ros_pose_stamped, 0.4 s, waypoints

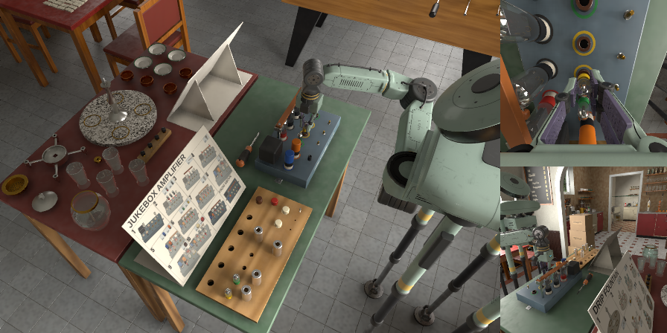R 613 -230 90, 0 0 -100, -100 0 0, 18. Base. Camera 303 780 1189, 29 -53 -79, -89 -46 -2
pose: {position: {x: 0.6133, y: -0.2301, z: 0.0902}, orientation: {x: -0.708, y: 0.706, z: -0.002, w: 0.000}}
gripper: {position: 0.0181}
base: {forward: 0.0000, left: 0.0000, turn_left: 0.000}

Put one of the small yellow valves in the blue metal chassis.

pose: {position: {x: 0.6132, y: -0.2298, z: 0.0795}, orientation: {x: -0.708, y: 0.706, z: -0.003, w: 0.000}}
gripper: {position: 0.0083}
base: {forward: 0.0001, left: 0.0000, turn_left: 0.000}
